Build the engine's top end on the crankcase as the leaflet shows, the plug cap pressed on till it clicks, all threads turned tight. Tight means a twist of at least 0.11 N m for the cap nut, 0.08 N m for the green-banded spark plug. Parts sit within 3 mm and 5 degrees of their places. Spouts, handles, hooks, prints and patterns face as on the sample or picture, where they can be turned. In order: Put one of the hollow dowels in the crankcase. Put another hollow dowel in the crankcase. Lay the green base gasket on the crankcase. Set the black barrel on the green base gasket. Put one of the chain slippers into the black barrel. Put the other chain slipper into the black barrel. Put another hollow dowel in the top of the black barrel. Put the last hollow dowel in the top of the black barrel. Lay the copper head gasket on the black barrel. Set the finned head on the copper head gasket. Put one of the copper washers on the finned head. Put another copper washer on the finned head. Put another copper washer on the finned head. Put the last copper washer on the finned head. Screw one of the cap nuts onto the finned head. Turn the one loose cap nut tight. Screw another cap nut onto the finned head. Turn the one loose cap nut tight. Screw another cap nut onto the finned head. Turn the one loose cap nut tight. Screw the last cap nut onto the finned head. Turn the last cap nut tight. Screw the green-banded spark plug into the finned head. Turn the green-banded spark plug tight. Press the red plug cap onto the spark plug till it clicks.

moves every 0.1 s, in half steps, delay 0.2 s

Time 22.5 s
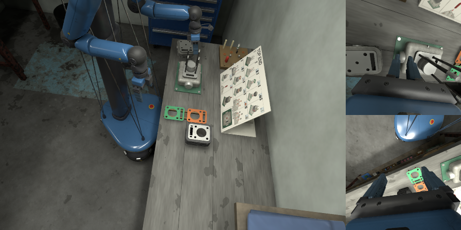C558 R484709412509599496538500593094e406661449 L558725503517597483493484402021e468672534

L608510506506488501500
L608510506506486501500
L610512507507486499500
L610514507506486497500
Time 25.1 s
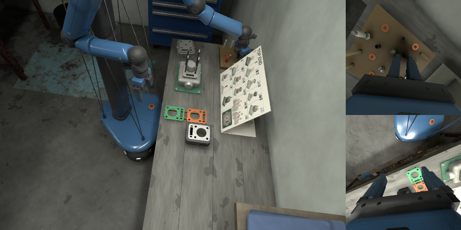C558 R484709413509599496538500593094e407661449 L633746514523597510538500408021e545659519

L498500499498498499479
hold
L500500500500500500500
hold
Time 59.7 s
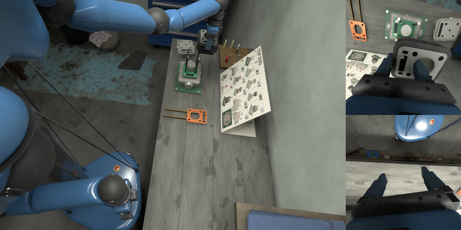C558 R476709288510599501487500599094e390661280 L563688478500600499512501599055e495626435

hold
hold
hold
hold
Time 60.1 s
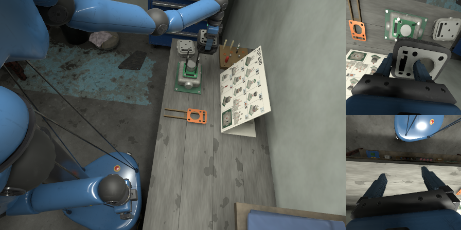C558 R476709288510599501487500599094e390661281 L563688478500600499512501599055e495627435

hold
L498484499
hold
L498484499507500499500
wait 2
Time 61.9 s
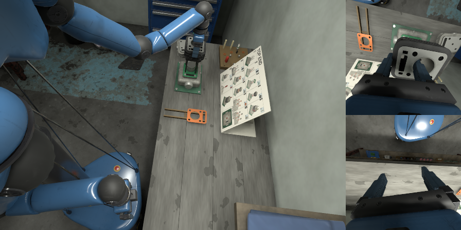C558 R476709288510599501487500599094e390661280 L546693468500600499511501599055e480651425

hold
L498486499
L498490499
L498506499
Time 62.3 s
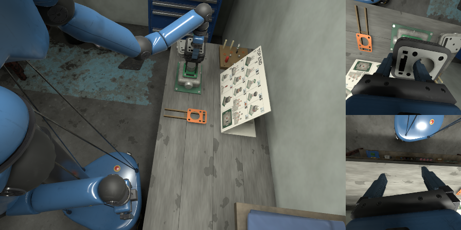C558 R476709288510599501487500599094e390661281 L546694468500600500511500599055e479651425

L498526499
L497540501
L499540502
L499538502
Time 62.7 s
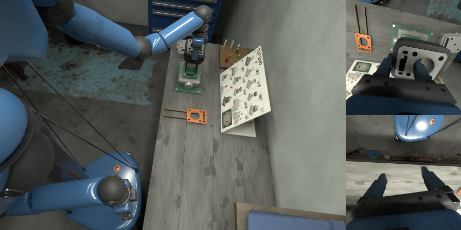C558 R476710287510599501487500599094e390661280 L546698467501600500511500599055e479652425

L497536501
L497536501
L497538501
L499536502
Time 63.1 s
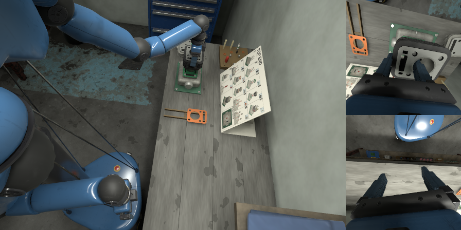C558 R476709288510599501487500599094e390661281 L546709467501600499511500599055e478652424

L497530501
L497518501
L497510501
L499504502
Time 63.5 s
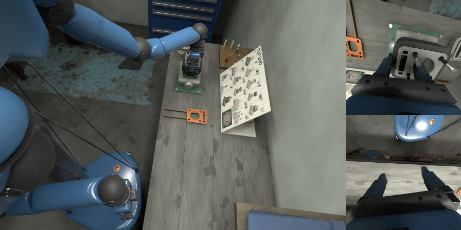C558 R476709288510599501487500599094e390661281 L546720467500600500511500599055e478652424

L499504502
L499508502
L499506502
L497508501
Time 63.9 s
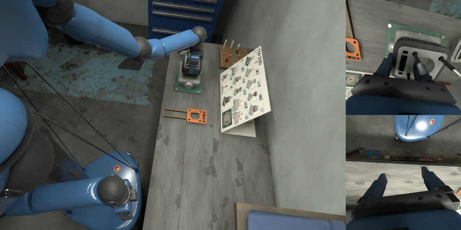C558 R476710287510599501487500599094e390661281 L546723467501600500511500599055e479652425

hold
hold
L497514501
L497518501
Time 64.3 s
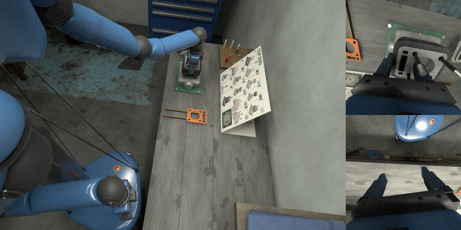C558 R475710287510599501487500599094e390660280 L546723467500600500511500599055e480651425

hold
hold
hold
L497524501
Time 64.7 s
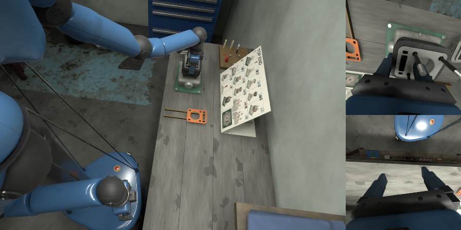C558 R475710287510599502487500599094e390660280 L546723467500600500511500599055e480650425

L497530501
hold
hold
hold
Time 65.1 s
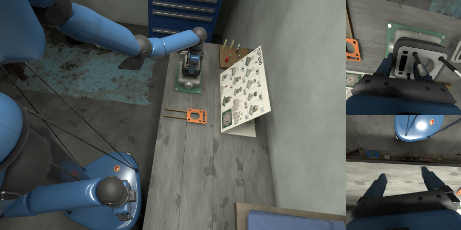C558 R475709287510599502487500599094e390660280 L546723467500600500511500599055e480650426

L497518501500500500511
L497502501
L497498501
hold
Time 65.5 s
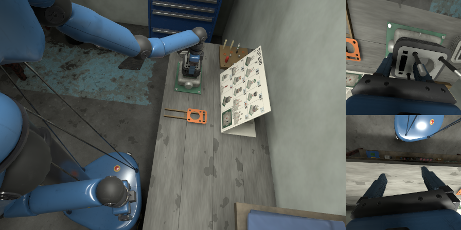C558 R475710287510599502487500599094e390661281 L546723467501600500511500599055e480650425

hold
hold
hold
hold
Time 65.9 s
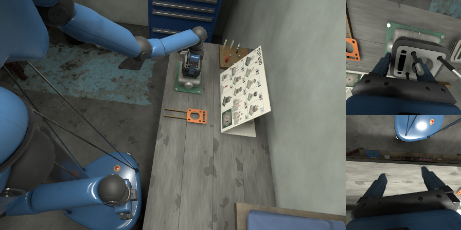C558 R476709288510599501487500599094e391661281 L546723468501600500511499599066e479651425

hold
hold
hold
hold
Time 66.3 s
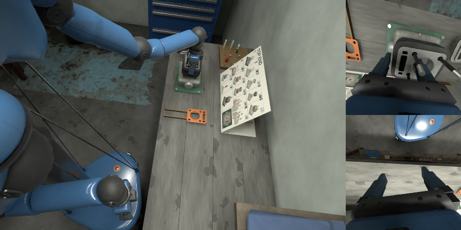C558 R476709287510599501487500599094e390661280 L546723468501600500511500599066e479652425

hold
L500500500
L499504502
hold
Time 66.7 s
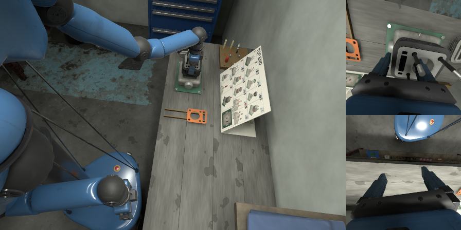C558 R475709287510599501487500599094e390661281 L546723468501600500511500599066e479652425

L500500500
hold
hold
L500476500
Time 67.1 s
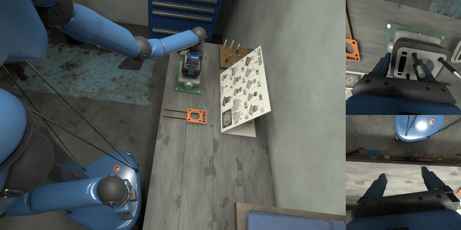C558 R476709288510599501487500599094e390661281 L546724468501600500511500599066e479651425

L500452500500500500460
L500436500502496501460
L501428498501488503460
L509418487502476505500
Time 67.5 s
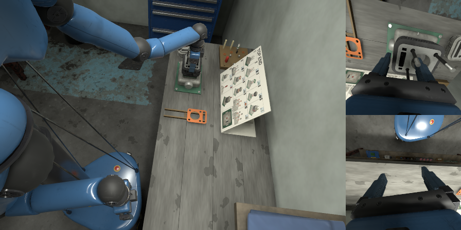C558 R476709287510599501487500599094e390661281 L546717468501600501511499599066e478652424

L521418470502466505500
L535444448498454504467
L542474434496448500500
L539504444497456496500
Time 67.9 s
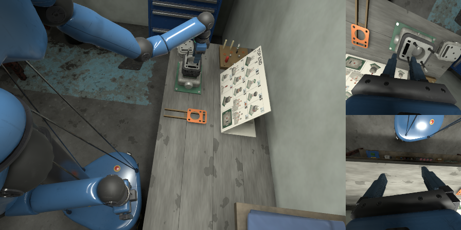C558 R475709288510599501487500599094e390661280 L549700463498600502490498599029e481651423

L532518462500468496500
L517516482500482496500
hold
hold
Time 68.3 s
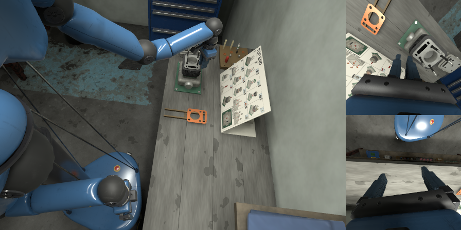C558 R476710287510599501487500599094e390661280 L557701452499600500461500592017e485650419

hold
hold
B500501499
B499504498
B499508496
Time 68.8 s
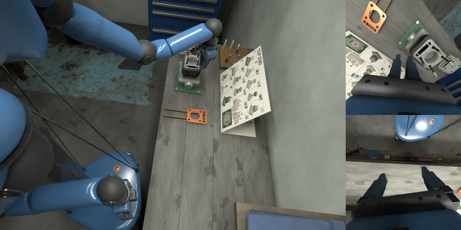C558 R475709288510599501487500599094e390661281 L557701452501600500460500592017e484650418

B499511495
B499514494
B499517493
B499520491
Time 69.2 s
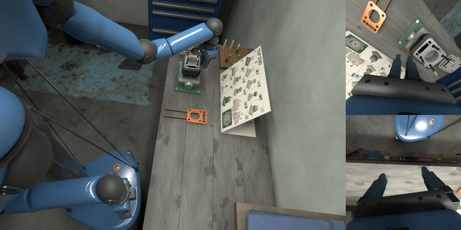C558 R474710289510599501488500599094e389661284 L557701453500600500461500592017e485650421

B498523489
B498525487
B498528486
B498531486
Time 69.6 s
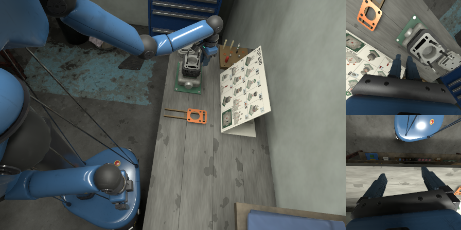C558 R471710296510599501491500600094e386661293 L559701458500600500463500593017e485650427

B497534485
B497536483
B497538481
B497541481
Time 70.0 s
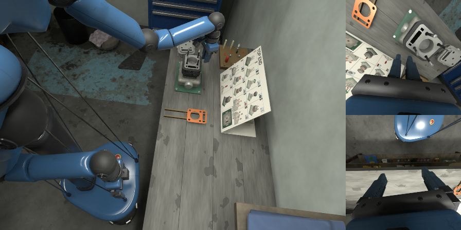C558 R467710307510599501495500600094e382661307 L561701465500600500468500595017e486650437

B497543480
B497545479
B497547478
B497549477
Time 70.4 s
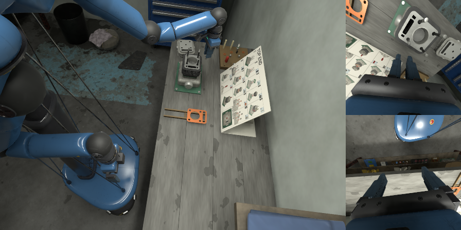C558 R462709322510599500501500600094e376661327 L565701473500600500473500596017e489650450

B497550476
B497551475
B497553475
B497554475
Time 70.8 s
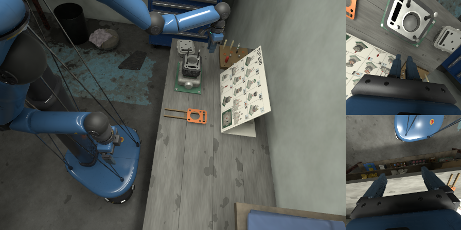C558 R457709340510599499508500600094e372661351 L571701484500600500480500598017e493650466

B496555474
B496556473
B496557473
B497557473
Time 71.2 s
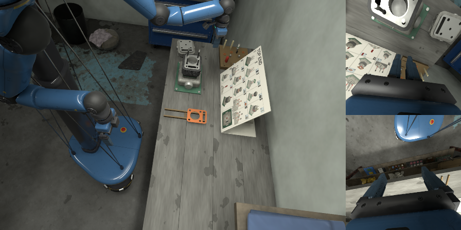C558 R453709360510599498516500599094e369661378 L578701494500600500488500599017e499650483

B497557473
B496558473
B496558473
B496558473
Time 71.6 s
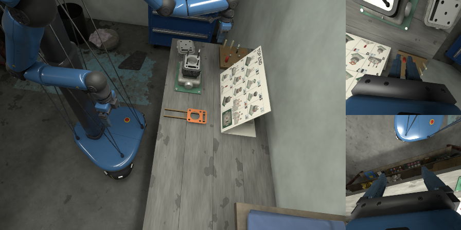C558 R450709382510599497524500597094e368661406 L586701505500600500496500600017e506650500

B497557473
B497557473
B496556473
B496555474
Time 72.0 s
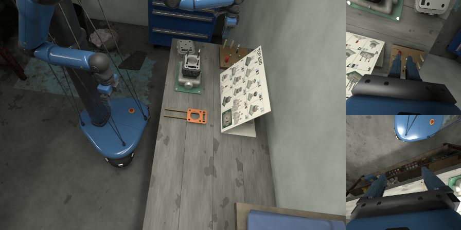C558 R449709404510599497532500595094e370661435 L595701516500600500505500600017e515650517

B497554475
B497553475
B496552475
B496550476
